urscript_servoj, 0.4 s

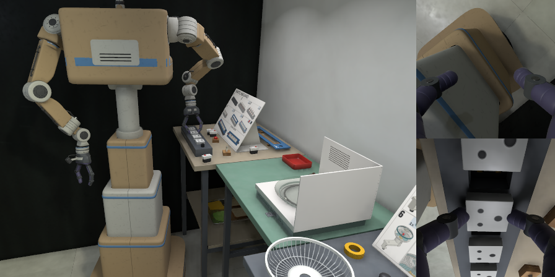R joints 62 31 -109 83 -66 -12 -142, 258 -301 920, -24 -9 -97, 26 -97 3, 37, tips 0 -25 145, 0 30 146. L joints -30 18 -41 73 -1 -46 -77, -55 224 757, -18 -2 -98, 53 84 -11, 58, tips 0 38 146, 0 -37 147. Torso joints 754. Base. Camera -1364 -357 1454, 94 -2 -34, -1 -100 1
servoj([1.0773, 0.5497, -1.9068, 1.4451, -1.1518, -0.2152, -2.4810]) # right
rq_move(179) # right
set_thumb([0.000, -0.025, 0.145]) # right
set_index([0.000, 0.030, 0.146]) # right
servoj([-0.5161, 0.3216, -0.7242, 1.2765, -0.0259, -0.7971, -1.3431]) # left
rq_move(138) # left
set_thumb([0.000, 0.038, 0.146]) # left
set_index([0.000, -0.037, 0.147]) # left
set_torso([0.754])
set_base([0.000, 0.000, 0.0000])

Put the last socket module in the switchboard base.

servoj([1.0815, 0.5548, -1.9038, 1.4570, -1.1575, -0.2166, -2.4749]) # right
rq_move(230) # right
set_thumb([0.000, -0.026, 0.145]) # right
set_index([0.000, 0.028, 0.146]) # right
servoj([-0.5164, 0.3215, -0.7255, 1.2737, -0.0238, -0.7943, -1.3436]) # left
rq_move(136) # left
set_index([0.000, -0.038, 0.147]) # left
